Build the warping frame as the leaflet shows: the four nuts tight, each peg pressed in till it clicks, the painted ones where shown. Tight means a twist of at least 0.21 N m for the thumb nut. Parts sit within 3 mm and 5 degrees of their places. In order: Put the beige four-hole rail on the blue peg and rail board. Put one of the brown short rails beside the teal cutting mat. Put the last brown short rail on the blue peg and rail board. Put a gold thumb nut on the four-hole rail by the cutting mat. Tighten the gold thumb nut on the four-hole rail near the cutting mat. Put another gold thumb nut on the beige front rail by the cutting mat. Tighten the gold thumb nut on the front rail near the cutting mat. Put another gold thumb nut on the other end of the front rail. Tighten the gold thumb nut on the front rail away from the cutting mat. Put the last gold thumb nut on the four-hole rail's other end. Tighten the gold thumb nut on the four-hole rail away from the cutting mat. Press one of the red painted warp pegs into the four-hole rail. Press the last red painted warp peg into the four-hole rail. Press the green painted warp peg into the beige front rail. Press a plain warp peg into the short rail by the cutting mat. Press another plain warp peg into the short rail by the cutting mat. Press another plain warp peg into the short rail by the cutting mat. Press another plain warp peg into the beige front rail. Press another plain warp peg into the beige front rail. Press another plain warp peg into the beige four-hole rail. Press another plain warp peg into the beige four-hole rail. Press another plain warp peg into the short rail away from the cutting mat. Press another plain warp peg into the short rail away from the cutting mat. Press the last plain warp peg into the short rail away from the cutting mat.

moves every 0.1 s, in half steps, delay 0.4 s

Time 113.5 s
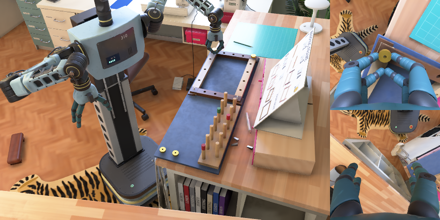C543 R410708473500600500578500562112t519434631i519566631m481566631r481434631e340685488 L544770655500600501600500492022t519519630i519481631m481493627r481506627e483679684

L492502527500660500500e474506507
L499502528500662500500t500490497i499516494m500503499r500497498e477506507
L503502527500662500500i499515495m500502499r500498499e481508506
L510502526500662500500t500491497i499515495e488510505
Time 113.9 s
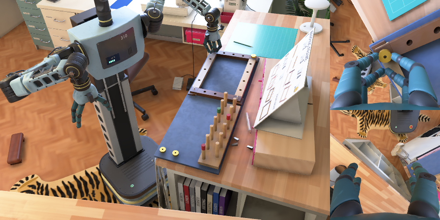C543 R409708473500600500578500562112t519434631i519566631m481566631r481434631e340685488 L540770657500600500565500424022t519519630i519481631m481493627r481506627e479680686

L515502522500660500500i499514495r500498499e497512503
L519502518500660500500i499514495m500501499e500512503
L522502512500660500500i499514495e508512500
L522502507500652500500t500493498i499511496r500499499e507514502
